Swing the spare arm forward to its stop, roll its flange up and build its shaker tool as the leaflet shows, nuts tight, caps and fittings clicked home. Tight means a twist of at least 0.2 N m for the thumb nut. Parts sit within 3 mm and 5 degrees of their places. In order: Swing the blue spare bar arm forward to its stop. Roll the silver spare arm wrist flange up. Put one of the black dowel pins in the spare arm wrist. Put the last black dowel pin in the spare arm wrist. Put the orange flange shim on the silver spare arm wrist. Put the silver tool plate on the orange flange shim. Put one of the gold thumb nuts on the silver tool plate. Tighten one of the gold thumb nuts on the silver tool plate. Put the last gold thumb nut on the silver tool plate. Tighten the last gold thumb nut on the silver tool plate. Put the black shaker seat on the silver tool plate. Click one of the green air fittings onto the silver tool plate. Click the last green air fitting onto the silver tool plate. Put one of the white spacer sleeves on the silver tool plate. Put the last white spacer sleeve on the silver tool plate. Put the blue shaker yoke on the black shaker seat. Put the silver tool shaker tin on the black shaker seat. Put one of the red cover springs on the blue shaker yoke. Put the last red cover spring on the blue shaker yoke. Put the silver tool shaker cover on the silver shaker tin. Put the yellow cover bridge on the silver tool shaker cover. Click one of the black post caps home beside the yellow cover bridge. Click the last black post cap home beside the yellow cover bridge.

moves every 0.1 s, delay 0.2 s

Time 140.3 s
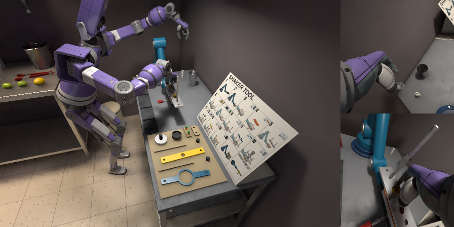C541 R499656505500600500550500586027t514517624i515574625m507544574r490540566e444615425 L525607603500600500402500519020t516478624i515428626m506457574r490460566e436591614

R499502500t501510499i502488498
R500501502t500510499i501490498m500500497r500500497
R500501503500501500500t500501500i500506501m499500502r500500503
Rt499497501i499509501
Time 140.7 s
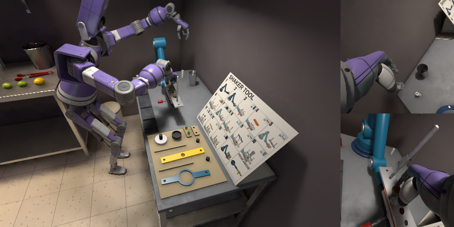C541 R499656506500600500550500586018t516522624i516567624m507544571r490540563e445615425 L525607604500600500402500519020t516478624i515428626m506457574r490460566e436591614

Ri499511501r500500503
Ri499509500m500500502
Ri499505500
R500500500500500500500t500507500i499497500
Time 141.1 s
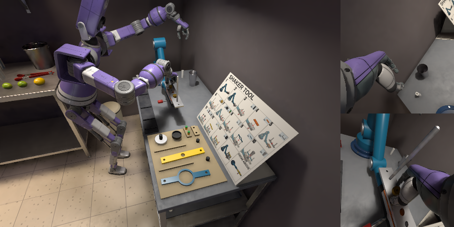C541 R499656506500600500551500586025t515520625i515576625m506544574r490540566e445615425 L525607604500600500402500519020t516478624i515428626m506457574r490460566e436591614

Rt500507500i500496500
Ri500495500
Rt500506500i500495500
Rt500505500i500495500
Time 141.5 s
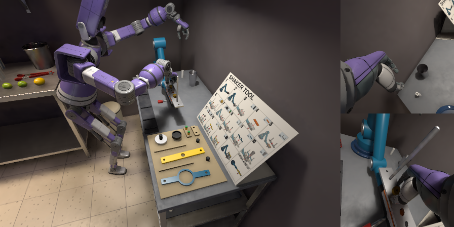C541 R499656506500600500551500586019t515526625i515575625m506544574r490540566e445615425 L525607604500600500402500519020t516478624i515428626m506457574r490460566e436591614

Rt500505500i500495500
Rt500505500i500495500
Rt500500499i500495500
Ri500495500
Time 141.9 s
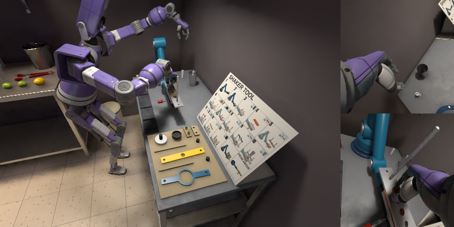C541 R499656506500600500551500586012t515529625i515569625m506544574r490540566e445615425 L525607604500600500402500519020t516478624i515428626m506457574r490460566e436591614

Ri500494500
R501500501500504500500t501510498i501493498m500500499
R501500501500510500500t503526492i504479493m500500497r500500497
R501500500500514500500t505539483i506468484
R500499501500515500500t506542480i506465482m500500497r500500497
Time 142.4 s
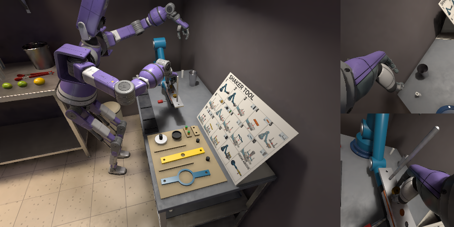C541 R499656507500600500555500584011t515529624i515564625m506544574r490540566e445615425 L525607604500600500402500519020t516478624i515428626m506457574r490460566e436591614

R500499501500516500500m500500497r500500497
R501499501500516500500t509541480m500500497r500500497
R501499500500516499500m500500497
R501499500500517499500t512541479m500500497r500500497
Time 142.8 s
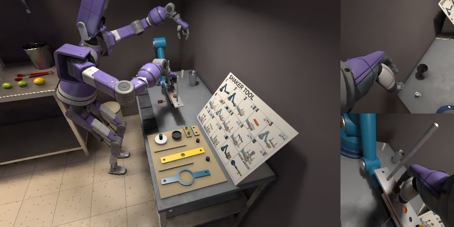C541 R499656507499600500572500569008t510531624i517563625m506544570r490540562e445615425 L525607604500600500402500519020t516478624i515428626m506457574r490460566e436591614

R501499500500517500500
R501499500500516500500t514540480m500500497r500501497
R502499500499516500500e504498506
R502499500499517500500t515540480m500500497
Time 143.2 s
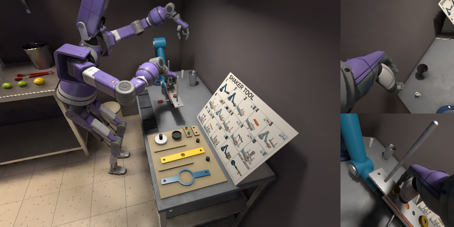C541 R499656507500600501586500550007t509531624i517563625m506544567r490540559e445616427 L525607604500600500402500519020t516478624i515428626m506457574r490460566e436591614

R501499500500514500500t515540480m500501498r500501499
R501499499500510499500
R501499499500507499500t516540479m500501499r500501499
R501499500500506500500
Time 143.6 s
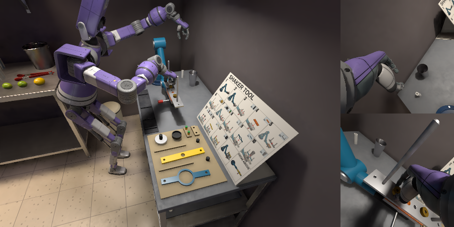C541 R499656507500600500595500531008t509531624i517563625m506544563r490542557e447616429 L525607604500600500402500519020t516478624i515428626m506457574r490460566e436591614

R500500500500499500500t517541479r500501499
hold
R500500500500499500500
hold
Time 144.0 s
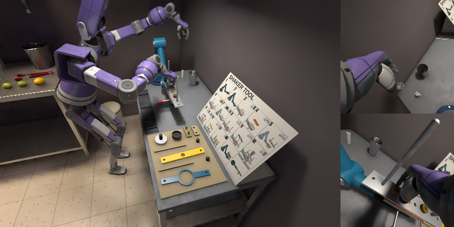C541 R499656507500600501596499529008t510531624i517564625m506545563r490543556e447616429 L525607604500600500402500519020t516478624i515428626m506457574r490460566e436591614

Rt518541479
hold
R500500500500504500500
R500499501499508500500
R500499502499510500500
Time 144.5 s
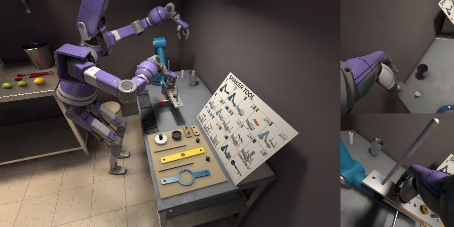C541 R499656507500600501596500529008t511531624i517564625m506545563r490543556e447616430 L525607604500600500402500519020t516478624i515428626m506457574r490460566e436591614

R500499502500510500500t518541478i505466482
R500499502500508500500
R500499502500505500500
R500499501500504500500t519541478i506466483
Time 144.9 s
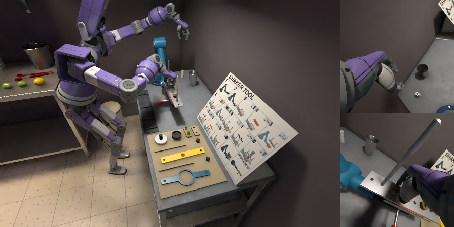C541 R499656507500600500599500516009t512531624i517564625m506545563r490543556e448617432 L525607603500600500402500519020t516478624i515428626m506457574r490460566e436591614

R500500500500500500500
hold
hold
hold
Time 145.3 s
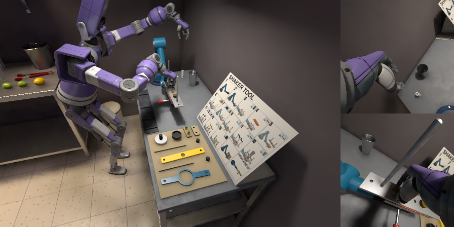C541 R499656507500600500599500515009t513531624i516564625m506545563r490543556e448617432 L525607604500600500402500519020t516478624i515428626m506457574r490460566e436591614

Ri506467484
Rt516540479
Rt509520493i502484494
Rt500499500i499500500
Ri500501500
Rt501498500i500501500
R500500500t501499500i500501500
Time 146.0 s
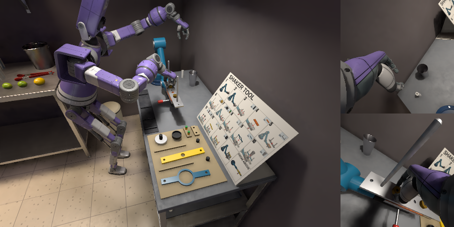C541 R499656507500600500599500515012t511529624i516566625m506545563r490543556e448617433 L525607604500600500402500519020t516478624i515428626m506457574r490460566e436591614

Rt502497500i500503500
Rt503489500i500510500m500499505r500498504
Rt503484500i500516500m500498507r500497506
Rt502483500i500518500m500498507r500497507
Rt500484500i499518500m500500506r500499506
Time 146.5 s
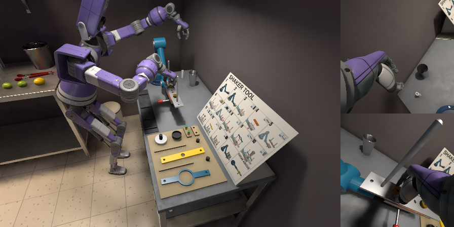C541 R499656507500600500599500514021t514522625i516572625m506544565r490542557e448617433 L525607604500600500402500519020t516478624i515428626m506457574r490460566e436591614

Ri499510500m500500505r500500505
Rt500494500i499503500
Ri500499500m500500502
hold
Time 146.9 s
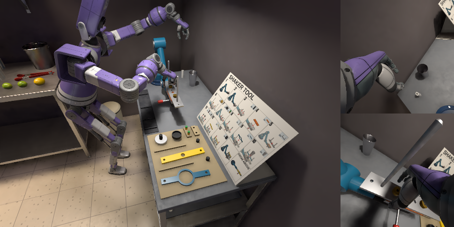C541 R499656507500600500599500514048t514504625i515592626m506543573r490540565e448617433 L525607604500600500402500519020t516478624i515428626m506457574r490460566e436591614

hold
hold
R497492496
R493479489
R487473477500499500500
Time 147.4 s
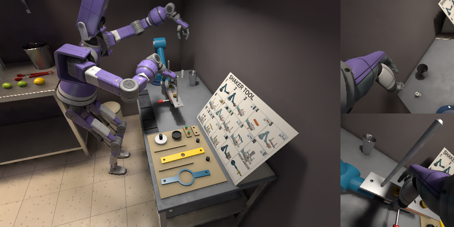C541 R499655506500600500599500514049t515503625i515591626m506543574r490540566e448616432 L525607604500600500402500519020t516478624i515428626m506457574r490460566e436592614

R481477464500498500500
R479484454500497500500e475490457
R481492450e468491454
R485500449500498501500
